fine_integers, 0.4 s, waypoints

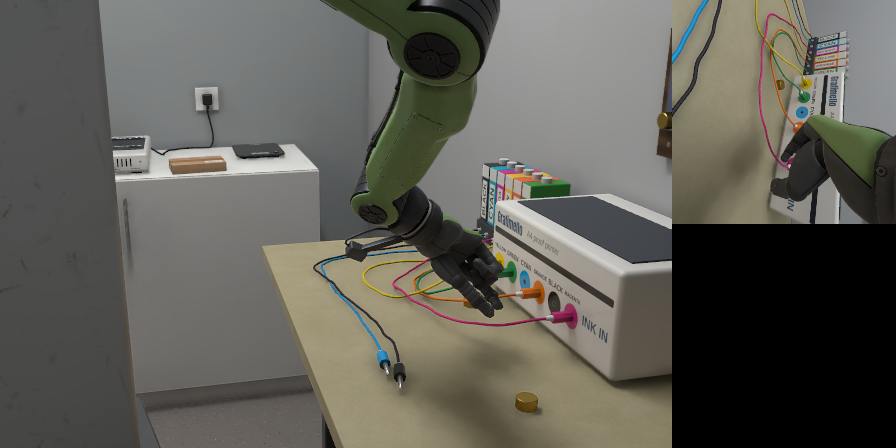R 100 -622 81, -62 -36 -70, 62 -77 -15, 16, tips 15 25 124, 15 69 126, 6 44 74, -10 40 66. Base. Camera -643 -54 461, 87 -40 -28, -42 -91 -1
9972,-62246,8087,25999,10036,-11620,1599,1534,2527,12438,1518,6889,12579,622,4362,7398,-997,4018,6585,0,0,0

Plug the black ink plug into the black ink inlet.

10481,-56586,7891,28228,3584,-12544,1612,1544,2504,12441,1506,6896,12574,616,4383,7423,-1002,4081,6531,-6,0,-6
